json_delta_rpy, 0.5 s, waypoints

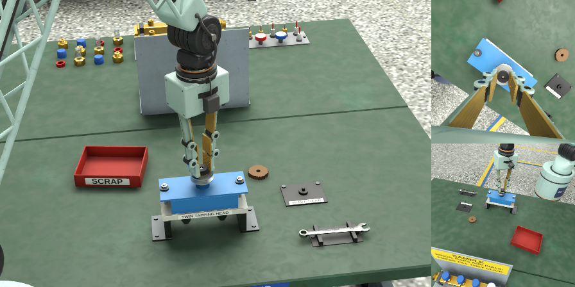R 98 -626 190, 0 0 -100, -13 -99 0, 28. Base. Camera -879 233 1137, 60 -56 -57, -69 -72 -3

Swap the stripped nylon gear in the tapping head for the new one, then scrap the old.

{"arm": {"position": {"x": 0.9, "y": -0.3, "z": -0.1}, "rotation": {"roll": 0.0, "pitch": -0.2, "yaw": -46.7}, "grip": 0.00}, "base": {"forward": 0.1, "left": 0.1, "turn_left": 0.0}}
